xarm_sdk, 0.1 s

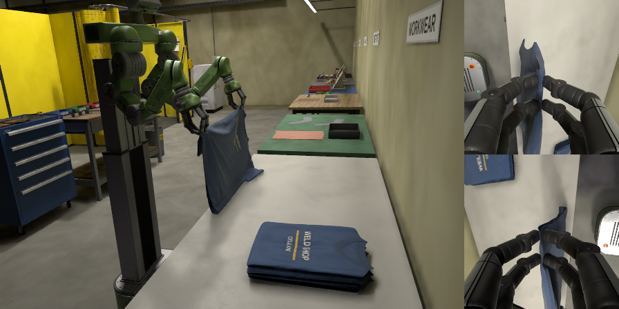R 433 -306 1161, 37 0 -93, -93 2 -37, 0, tips 18 -8 147, 18 7 146, -18 8 147, -18 -7 148. L 443 292 1161, 37 0 -93, 93 -2 37, 0, tips 18 6 146, 18 -10 146, -18 -10 146, -18 6 147. Base. Camera 933 -1580 1448, -27 92 -28, 96 27 -5
right.set_servo_cartesian([433.2, -306.0, 1160.7, -158.1, 0.2, -91.2])
right.set_gripper_position(0)
right.move_thumb(17.9, -7.9, 146.8)
right.move_index(18.4, 7.4, 145.7)
right.move_middle(-18.4, 8.4, 147.2)
right.move_ring(-18.4, -7.3, 147.6)
left.set_servo_cartesian([443.1, 291.7, 1160.6, 158.1, -0.2, 88.9])
left.set_gripper_position(1)
left.move_thumb(18.0, 6.4, 146.0)
left.move_index(18.4, -9.7, 146.1)
left.move_middle(-18.4, -9.9, 146.3)
left.move_ring(-18.4, 6.0, 146.6)
base.move(0.0, 0.0, 0.0)

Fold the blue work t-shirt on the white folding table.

right.set_servo_cartesian([435.4, -306.1, 1160.1, -158.0, 0.2, -91.2])
right.move_thumb(18.5, 17.1, 131.9)
right.move_index(18.4, -26.7, 123.9)
right.move_middle(-18.4, -27.4, 123.4)
right.move_ring(-18.4, 29.7, 122.7)
left.set_servo_cartesian([445.3, 291.8, 1160.0, 158.0, -0.2, 88.9])
left.set_gripper_position(0)
left.move_thumb(18.1, -17.4, 131.6)
left.move_index(18.4, 24.5, 124.3)
left.move_middle(-18.4, 24.1, 124.3)
left.move_ring(-18.4, -29.4, 122.3)
base.move(-18.8, 0.0, 0.0)
